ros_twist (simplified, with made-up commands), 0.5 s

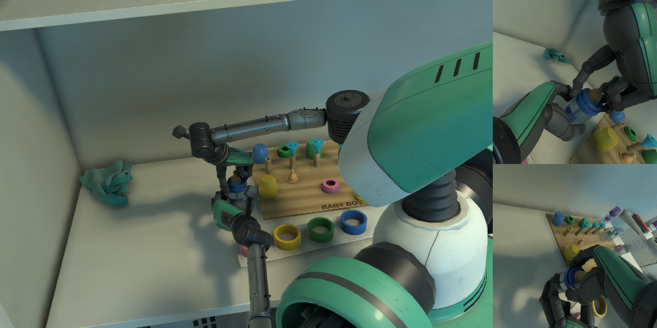R 592 -166 118, 1 -1 -100, -2 -100 1, 45, tips 10 14 124, 25 71 126, 7 77 126, -10 43 56, -22 42 51. L 586 -164 73, 38 -86 -33, -91 -41 1, 46, tips 14 -15 124, 26 -75 125, 7 -77 126, -10 -43 56, -22 -42 51. Base. Camera -126 545 883, 56 -60 -57, -76 -65 -6

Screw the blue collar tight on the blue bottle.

right_twist: {linear: {x: 0.000, y: -0.001, z: 0.001}, angular: {x: 0.00, y: 0.00, z: 0.00}}
right_gripper: {position: 0.056}
right_thumb: {thumb_x: -0.010, thumb_y: -0.027, thumb_z: 0.000}
right_index: {index_x: 0.002, index_y: 0.022, index_z: 0.001}
right_middle: {middle_x: 0.002, middle_y: 0.025, middle_z: 0.003}
right_ring: {ring_x: 0.000, ring_y: -0.003, ring_z: 0.002}
right_little: {little_x: 0.000, little_y: 0.000, little_z: 0.000}
left_twist: {linear: {x: 0.000, y: 0.000, z: 0.000}, angular: {x: 0.00, y: 0.00, z: 0.00}}
left_gripper: {position: 0.031}
left_thumb: {thumb_x: 0.003, thumb_y: -0.001, thumb_z: -0.001}
left_index: {index_x: 0.000, index_y: 0.000, index_z: 0.000}
left_middle: {middle_x: 0.000, middle_y: 0.000, middle_z: 0.000}
left_ring: {ring_x: 0.000, ring_y: 0.000, ring_z: 0.000}
left_little: {little_x: 0.000, little_y: 0.000, little_z: 0.000}
cmd_vel: {linear: {x: 0.000, y: 0.000}, angular: {z: 0.000}}
